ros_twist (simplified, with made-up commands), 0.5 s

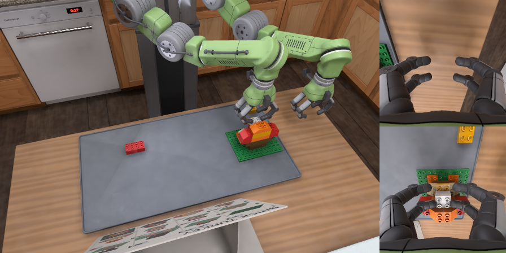R 460 203 94, 1 0 -100, -9 100 0, 36, tips 18 -26 131, 18 25 131, -18 21 130, -18 -20 130. L 443 421 54, 0 0 -100, -9 100 0, 42, tips 18 29 131, 18 -29 131, -18 -29 131, -18 29 130. Base. Camera 1042 -136 806, -63 13 -76, 20 98 0

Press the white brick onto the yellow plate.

right_twist: {linear: {x: 0.000, y: 0.001, z: 0.001}, angular: {x: 0.00, y: 0.00, z: 0.00}}
right_gripper: {position: 0.046}
right_thumb: {thumb_x: 0.000, thumb_y: 0.001, thumb_z: -0.002}
right_index: {index_x: 0.000, index_y: 0.000, index_z: 0.000}
right_middle: {middle_x: 0.000, middle_y: 0.021, middle_z: 0.006}
right_ring: {ring_x: 0.000, ring_y: -0.022, ring_z: 0.004}
left_twist: {linear: {x: 0.000, y: 0.000, z: 0.000}, angular: {x: 0.00, y: 0.00, z: 0.00}}
left_gripper: {position: 0.042}
left_thumb: {thumb_x: 0.000, thumb_y: 0.000, thumb_z: 0.000}
left_index: {index_x: 0.000, index_y: 0.000, index_z: 0.000}
left_middle: {middle_x: 0.000, middle_y: 0.000, middle_z: 0.000}
left_ring: {ring_x: 0.000, ring_y: 0.000, ring_z: 0.000}
cmd_vel: {linear: {x: 0.000, y: 0.000}, angular: {z: 0.000}}
